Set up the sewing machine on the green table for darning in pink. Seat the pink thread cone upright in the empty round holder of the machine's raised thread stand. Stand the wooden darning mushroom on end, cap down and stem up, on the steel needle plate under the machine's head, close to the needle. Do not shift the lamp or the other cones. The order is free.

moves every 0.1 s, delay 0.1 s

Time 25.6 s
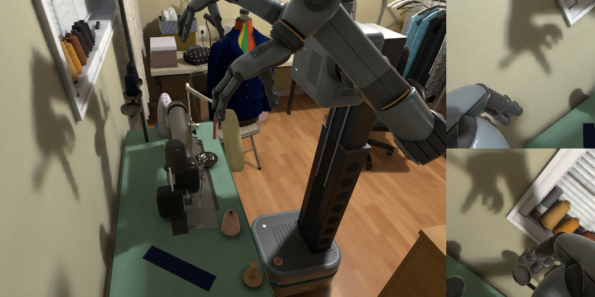C536 R486559470501600500402501480096t517487622i529606624m506607625r482607621e510538561 L512568380501600500598499519096t517513622i529394623m506393625r482393621e602579368

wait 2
Lr501511502
Lr504542495
Lr505563468
Lr504553450
Lr501526455
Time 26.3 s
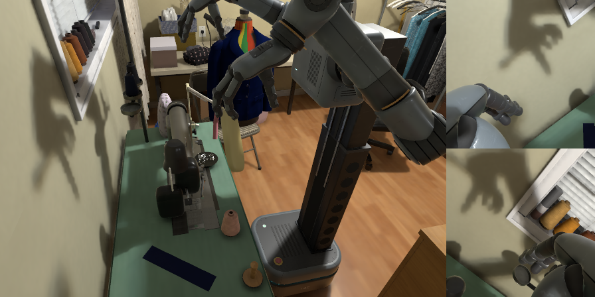C536 R486559470501600500402501480096t517487622i529606624m506607625r482607621e510538561 L512568380501600500598499519096t517513622i529394623m506393625r486435615e603579368

hold
Lr500501493
L500500500r500499495
R503505499499500500500t500506502i499494501m500494500r501494500 L500506498501498501500t500494502i499506501m500506500
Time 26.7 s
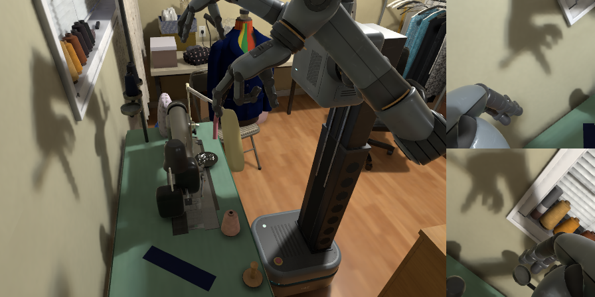C536 R486559470501600501402501480096t517487622i529606624m506607625r482607621e509538561 L512568380501600500598499519096t517513622i529394623m506393625r487461570e603579368

R508514496498501500500t500508501i499492501 L500516496503496503500t500492501i499508501
R513524493497501500500t500510503i500495502m500496501r501494500 L500528493506494504500t500490503i500505502r500500498
R517531491496501500500t500501500i500498500m500498500r500499500 L499537489508491505500t500499500i500502500r500500499
R520537490494502499500t500502500i500497500m500495500r500496500 L499543487509489506500t500498500i500503500m500505500r500501500
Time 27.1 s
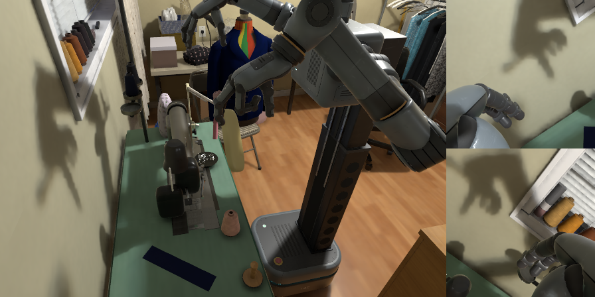C536 R490567468501600497402500481089t517495624i528600625m506602625r483600621e508541561 L512577378496600506596502527089t517505624i528400625m506399625r487460566e606591370

R523541488494502499500i500497499m500496499 L499547486509488507500t500488502i500507501m500506501r500500499
R524543488494502499500t500502500m500497500 L500549487509488508500t500501500i500496498m500502500r500500501
R524543489493502499500 L500550487510488508500t500501500i501495498m500501500
R523543489493502499500i500501499m500499500 L501550487510488507500i501494497r500500501
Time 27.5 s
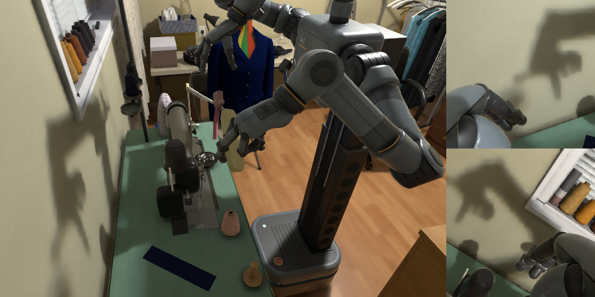C536 R500585463502599488401500484084t517496624i528596625m506597625r483597621e506548560 L511597373483597518590507544079t517501625i528407627m506403625r487460566e615609379

R522544488494502499500t500499499 L502551488509488507500
R521545487494502499500t500503501i500495501m500497500 L503551488509489507500t500500499
R519545487494502499500t500516502i499489501m500494500 L505552489509490507500t500497501i500498500m500503500
R517546486494502500500t500500499i500501500m500501500 L508552490508490506500t500484502i500506502m500509500r500500497
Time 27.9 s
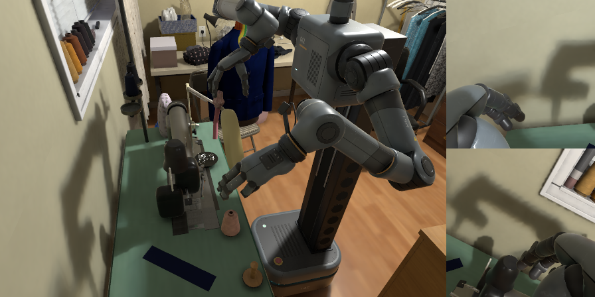C536 R510604457502598479401500488081t517497625i528594625m506596625r483597621e503557554 L512619367469591528580509559084t517504624i528403625m506403625r487460567e624623392

R514547486494502500500t500497498i500504499m500502500 L510551492507490505500t500500499i500501500m500499500r500500499e520519533
R511547486494502499500t500491498 L511551493507491505500t500496500i500504500m500501500
R508547486494502499500e498530486 L513551493506492505500t500492500i500506500m500503500r500499498
R505547485494501500500e500532487 L514551494506492505500t500505499i500498499m500497500r500500501
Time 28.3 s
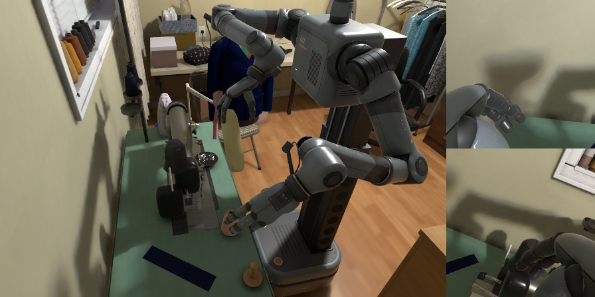C536 R515621452502596471400499490081t517498624i528596625m506596625r483597621e502565549 L516639365459585532571508570076t517498625i528405625m506406625r487460565e630629403

R503548484494502500500 L516550495506492505500m500496500
R500548484494502499500 L517550496506493504500
R496547484495502500500 L519549496505494504500
R493547483495502500500 L519549496504494504500
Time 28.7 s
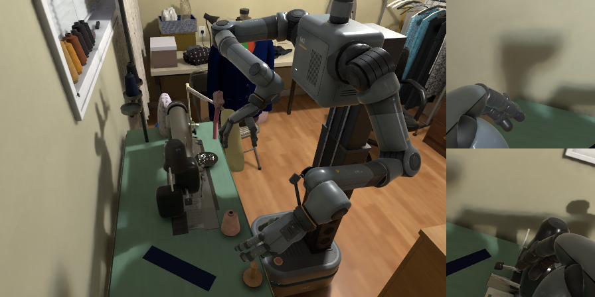C536 R516642444502593463400500493083t517497624i528596624m506596625r483597621e502578543 L522660362450579535563505578081t517501624i528404625m506404625r487460566e635633416

R492547483495501500500 L520549497504494503500
R490548484495501500500 L520549497505494503500
R490547484495502500500 L520549497505494504500
R491544484495502499500e509517482 L518545497504495503500
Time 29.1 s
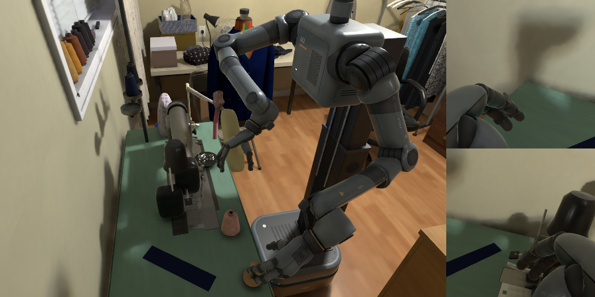C536 R513665436502590456400500495083t517497624i528596624m506596625r483597621e507593536 L531684361442573535554503584083t517503624i528404624m506404625r487460566e638634424

R492539486496501499500e507505476 L517541498504495503500
R492531489497501500500e506502479 L514533498503496502500
R494522492498501500500 L510525498502497501500
R496513495 L506514499501498501500
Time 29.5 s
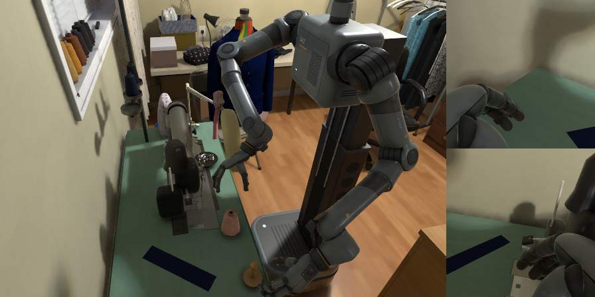C536 R510681430502587451400500497083t517497624i528596624m506596625r483597621e510596528 L538700360436569535548500588083t517503624i528404624m506404625r487460566e638634423

R498506499
hold
hold
R500500499 L500501501
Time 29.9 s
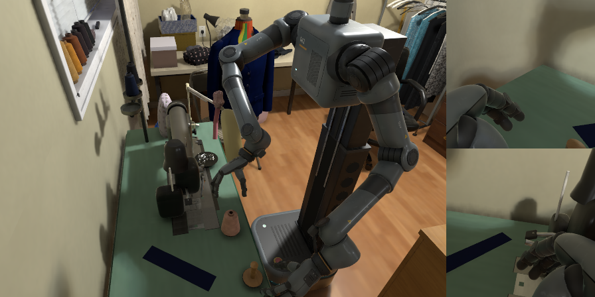C536 R509683429502587450400500497083t517497624i528596624m506596625r483597621e510597527 L539702360435568534547500588083t517503624i528404624m506404625r487460566e638634423

R500507496 L497505504
R501515493 L493509508
R501519491 L489513512
R501521489 L487515513
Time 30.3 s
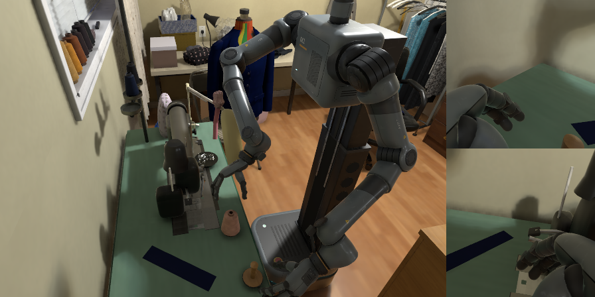C536 R509686427502587450400500497083t517497624i528596624m506596625r483597621e512599525 L538704361436568534547500588083t517503624i528404624m506404625r487460566e637635424

R501522489 L487515512
R501521489e514510483 L488514509
R501521489e515507481 L488514508
R501520489e515507482 L488513507
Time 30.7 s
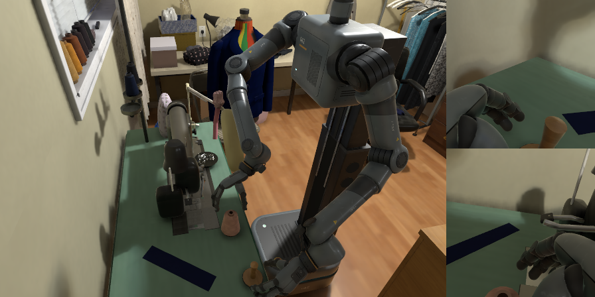C536 R510696422502587450400500497083t517497624i528596624m506596625r483597621e519605517 L532712367436568534547500588083t517503624i528404624m506404625r487460566e631638426

R501518491e514508485 L489511506
R501513494e511506489 L492508505
R501507497e507503494 L496504503
Re502501498 L499501501
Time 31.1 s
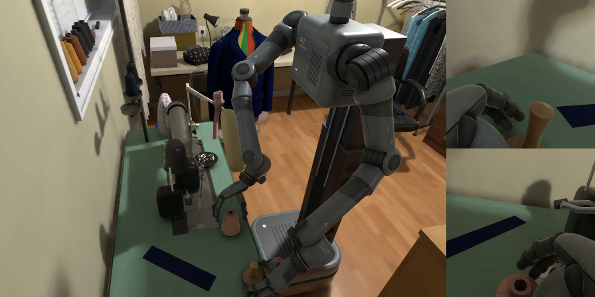C536 R510703418502587450400500497083t517497624i528596624m506596625r483597621e523607512 L528716369436568534547500588083t517503624i528404624m506404625r487460566e628640426

hold
hold
Rt500502500i500496500m500497500r500497500 Lt500498500i500504500m500502500
Rt500505500i499493500m500495500r500495500 Lt500496500i499506500m500505500
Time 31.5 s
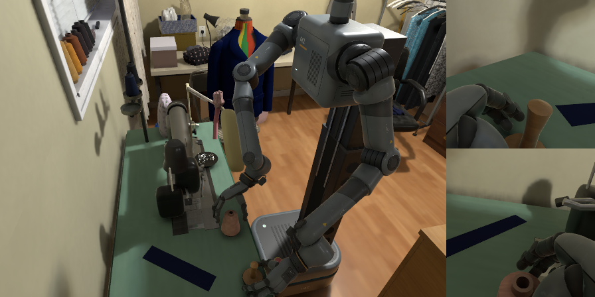C536 R510704418502587450400500497083t517497624i528596624m506596625r483597621e524607512 L528716369436568534547500588083t517503624i528404624m506404625r487460566e627640426

Rm500495500 Lt500496500i499506500
Rt500504500i499493500m500495500r500495500 Lt500496500i499506500m500505500
Rt500504500i499494500m500495500r500495500 Lt500496500i499506500m500505500
Rt500504500i499494500m500495500r500495500 Lt500496500i499506500m500505500
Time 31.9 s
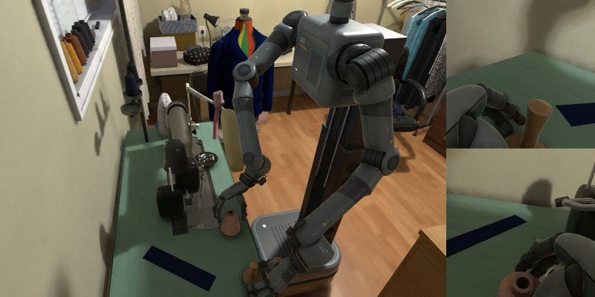C536 R510704418502587450400500497070t517502624i527588624m506590625r483591621e524607512 L528716369436568534547500588071t517498624i527411624m506409625r487460566e627640426

Rt500504500i499494500m500495500r500495500 Lt500496500i499506500m500505500
Rt500504500i499494500m500495500r500495500 Lt500496500i499506500m500505500
Rt500504500i499495500m500495500r500495500 Lt500496500i499505500m500505500
Rt500504500i500495500m500495500r500495500 Lt500496500i500505500m500505500
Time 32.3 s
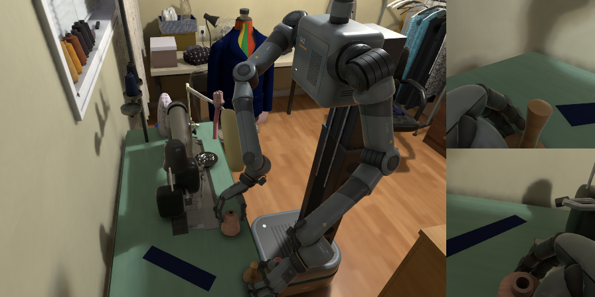C536 R510704418502587450400500497059t517507624i527580624m506584625r484585621e524607512 L528716369436568534547500588060t517493624i527419624m506415625r487460566e627640426

Rt500504500i500495500m500495500r500495500 Lt500496500i500500501m500505500
Rt500504500i500496500m500495500r500495500 Lt500501500m500505500
Rt500504500i500501500m500495500r500495500 Lt500498500i500502500m500501500
Rt500504500m500495500r500495500 Lt500492500i500505499m500503499r500500499
